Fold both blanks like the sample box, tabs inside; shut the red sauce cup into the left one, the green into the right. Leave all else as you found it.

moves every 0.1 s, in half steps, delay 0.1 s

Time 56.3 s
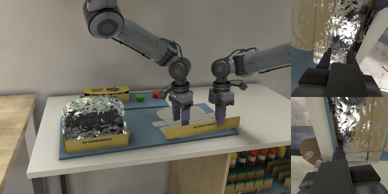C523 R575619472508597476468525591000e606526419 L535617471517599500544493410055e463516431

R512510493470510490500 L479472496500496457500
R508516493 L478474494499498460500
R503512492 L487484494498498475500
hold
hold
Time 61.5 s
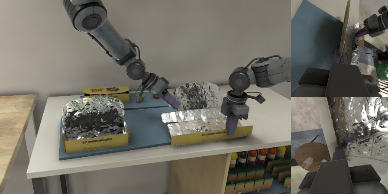C523 R581622459499600504473496596000e631526396 L534606482575565493525462411004e459513434

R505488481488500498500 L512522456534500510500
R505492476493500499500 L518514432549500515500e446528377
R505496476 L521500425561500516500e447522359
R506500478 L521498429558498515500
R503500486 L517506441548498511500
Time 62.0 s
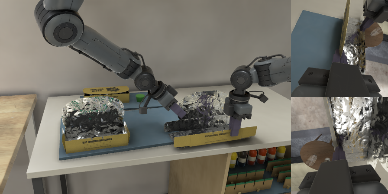C523 R582620453501600498473502596000e631526392 L538608466566571524527508404004e447518405

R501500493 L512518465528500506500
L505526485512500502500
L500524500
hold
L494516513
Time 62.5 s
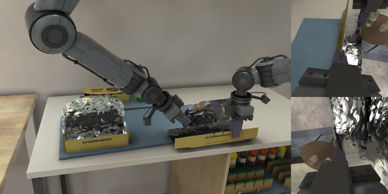C523 R583620452501600499473501596000e632526391 L540611460565569532526520405004e447519398

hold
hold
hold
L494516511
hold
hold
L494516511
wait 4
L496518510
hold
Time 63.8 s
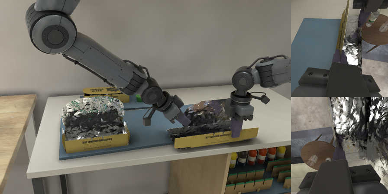C523 R583620452501600499474501596000e632526391 L540611460565568532526520405005e447519399

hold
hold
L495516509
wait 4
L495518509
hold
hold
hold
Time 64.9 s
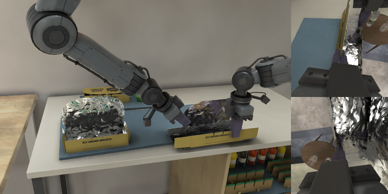C523 R583620452501600499474501596000e632526391 L540612460565568533526520406004e448519399

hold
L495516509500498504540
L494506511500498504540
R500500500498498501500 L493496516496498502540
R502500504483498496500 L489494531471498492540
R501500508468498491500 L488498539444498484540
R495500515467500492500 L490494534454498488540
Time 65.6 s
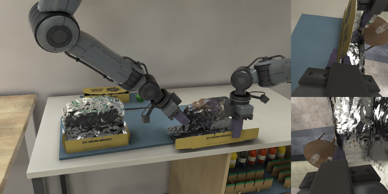C523 R583620454505599484473517595000e623528394 L538611468569570516527495404041e449519407

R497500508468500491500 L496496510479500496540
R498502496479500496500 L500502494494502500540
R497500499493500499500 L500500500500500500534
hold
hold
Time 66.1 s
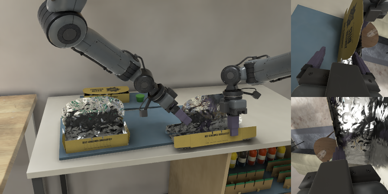C523 R582620454508596472474529592000e613529400 L538610467570570512527490404093e450518411

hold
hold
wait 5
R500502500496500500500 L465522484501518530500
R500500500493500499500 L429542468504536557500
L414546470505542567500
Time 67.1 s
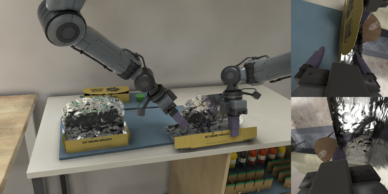C523 R582620454508595470474532591000e612529402 L530615464555583505516495401093e448517415

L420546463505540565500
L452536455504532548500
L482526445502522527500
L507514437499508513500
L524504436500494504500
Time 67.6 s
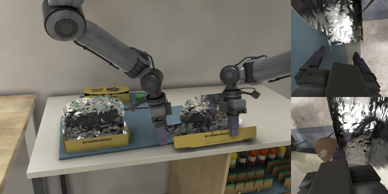C523 R582620454508595469474532591000e612529402 L520623451521598498492500400093e449516417

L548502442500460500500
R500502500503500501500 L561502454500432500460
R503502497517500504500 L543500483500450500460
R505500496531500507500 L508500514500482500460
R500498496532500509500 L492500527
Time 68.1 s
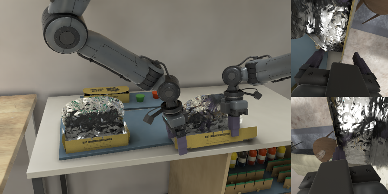C523 R583621453506598481474520594000e619529397 L529624443520598505527500404080e453521407

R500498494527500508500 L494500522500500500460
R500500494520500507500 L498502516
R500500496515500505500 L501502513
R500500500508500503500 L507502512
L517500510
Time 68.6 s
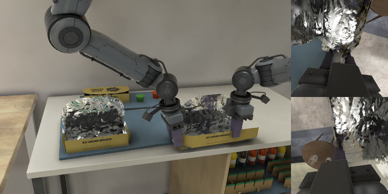C523 R583620452500600498473502596000e632526392 L530624448520598505527500404040e454521409

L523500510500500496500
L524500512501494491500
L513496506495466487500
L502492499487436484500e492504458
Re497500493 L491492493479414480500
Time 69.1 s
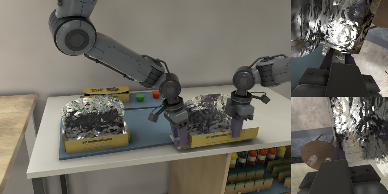C523 R583620452500600498473502596000e632526392 L534623449527596507550492414040e456522405

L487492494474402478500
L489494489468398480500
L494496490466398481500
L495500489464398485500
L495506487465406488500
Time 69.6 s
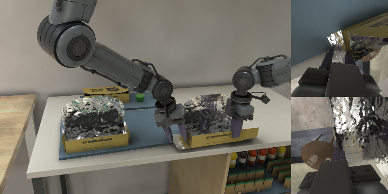C523 R583620452500600498473502596000e632526391 L531622447536593510593464498040e461525385

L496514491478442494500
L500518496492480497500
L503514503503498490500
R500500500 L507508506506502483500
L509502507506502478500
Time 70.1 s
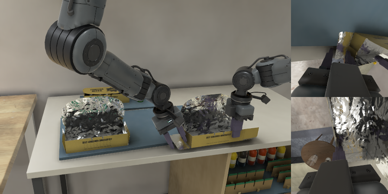C523 R583620452500600498473502596000e632526391 L531625446542590512586456525040e465526381

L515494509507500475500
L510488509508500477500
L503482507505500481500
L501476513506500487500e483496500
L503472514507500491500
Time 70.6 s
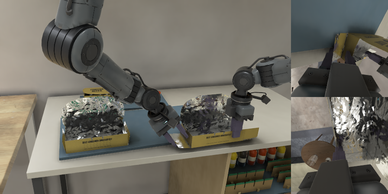C523 R583620452500600498473502596000e632526391 L533621449558579517577439521040e463525381

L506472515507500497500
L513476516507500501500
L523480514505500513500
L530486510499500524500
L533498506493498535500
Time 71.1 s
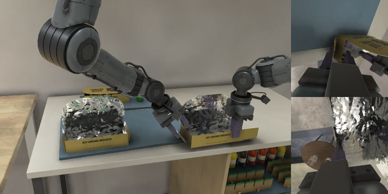C523 R583620452500600498473502596000e632526391 L538615452552583520581445519040e464525380

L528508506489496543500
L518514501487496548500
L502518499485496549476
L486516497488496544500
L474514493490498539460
